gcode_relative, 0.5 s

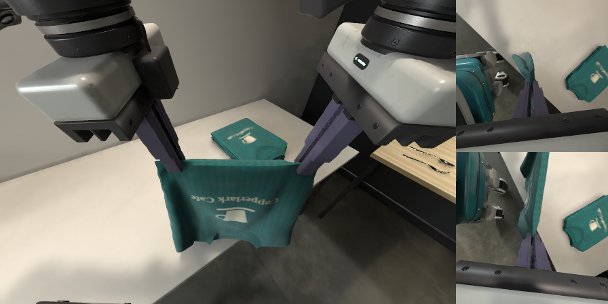R 323 -108 387, 12 7 -99, 99 5 12, 6. L 313 105 386, 12 -6 -99, 99 4 12, 6. Base. Camera 152 6 573, 71 5 -70, 7 -100 0

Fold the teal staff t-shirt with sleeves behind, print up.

T1 G91 G1 X0.0 Y0.0 Z0.0 A0.0 B0.0 C0.0 S7.3
T2 G91 G1 X0.0 Y0.0 Z0.0 A0.0 B0.0 C0.0 S7.4
M100 (base) 0.0 0.0 16.9
